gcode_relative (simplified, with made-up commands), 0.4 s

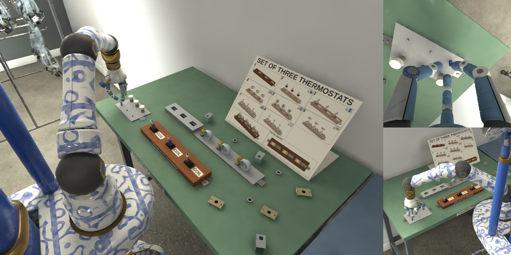R 272 546 911, -1 0 -100, -18 98 0, 21, tips 0 -18 146, 16 9 147, -16 10 146. Base. Camera 124 -490 1559, 34 68 -65, 89 -46 -2

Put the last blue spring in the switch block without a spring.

G91 G1 X-1.7 Y8.8 Z-5.6 A0.0 B0.0 C0.0 S21.1
